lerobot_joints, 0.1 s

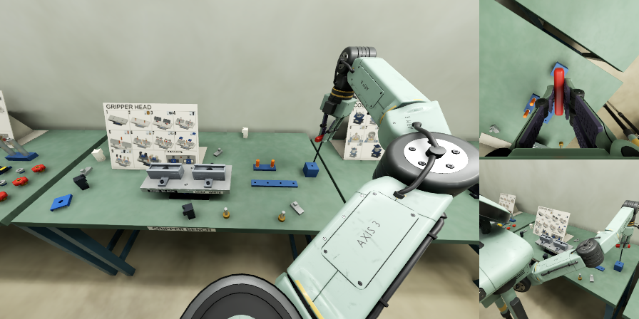R joints 60 114 -90 56 -70 103 59, 769 -309 207, 0 0 -100, -87 -50 0, 15. Torso joints 619. Base. Head 1 41. Camera 241 2 537, 76 2 -65, 2 -100 0
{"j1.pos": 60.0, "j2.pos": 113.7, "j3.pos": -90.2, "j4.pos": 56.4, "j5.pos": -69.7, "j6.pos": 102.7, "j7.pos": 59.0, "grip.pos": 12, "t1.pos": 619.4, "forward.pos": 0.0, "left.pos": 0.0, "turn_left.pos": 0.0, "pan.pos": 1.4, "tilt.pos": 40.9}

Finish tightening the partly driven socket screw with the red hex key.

{"j1.pos": 59.8, "j2.pos": 112.7, "j3.pos": -88.2, "j4.pos": 55.9, "j5.pos": -71.6, "j6.pos": 104.0, "j7.pos": 33.6, "grip.pos": 0, "t1.pos": 619.4, "forward.pos": 0.2, "left.pos": 0.2, "turn_left.pos": 0.0, "pan.pos": 1.5, "tilt.pos": 40.9}
